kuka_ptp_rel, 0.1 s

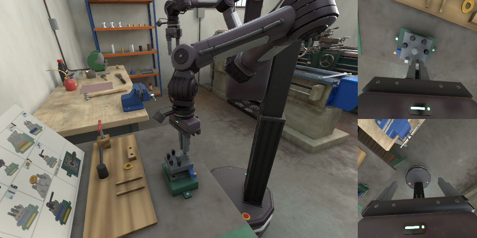R joints 155 3 -124 83 -77 68 157, 443 -20 358, 0 0 -100, 0 -100 0, 110. L joints 41 137 -55 127 -66 24 -32, 213 514 122, 0 0 -100, 79 -61 0, 9. Torso joints 693. Base. Camera 60 961 481, 31 -83 -47, -94 -34 -3

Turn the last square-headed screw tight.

R: PTP_REL {A1 -0.04, A2 0.06, A3 0.02, A4 0.05, A5 0.02, A6 -0.06, A7 0.03}
L: PTP_REL {A1 -1.11, A2 0.76, A3 0.30, A4 0.26, A5 1.21, A6 0.40, A7 -12.45}
L: GRIP(0.0)
